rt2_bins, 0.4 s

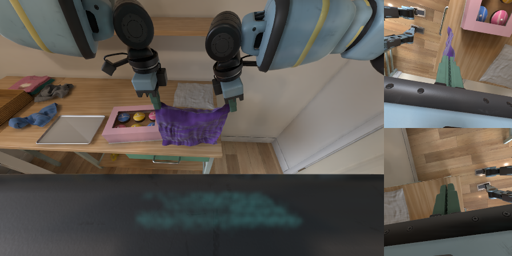R 401 -134 285, 2 -33 -94, -100 0 -2, 2. L 402 112 295, 0 -1 -100, 100 1 0, 2. Base. Head 0 52. Camera 87 0 574, 62 0 -79, 0 -100 0

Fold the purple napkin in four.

0 115 128 121 127 129 128 244 116 128 122 128 128 128 255 128 128 128 128 128
